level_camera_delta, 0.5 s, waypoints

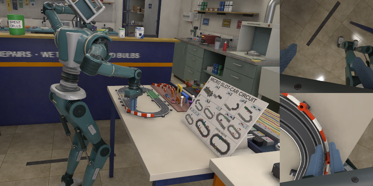R -6 543 1304, 1 100 -1, -62 0 -78, 13. L -437 261 2102, 0 100 0, 65 0 -76, 110. Base. Camera 581, 2 33 95, 100 -6 0

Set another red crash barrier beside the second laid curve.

R522442528500467500500 L500500500 B500500500
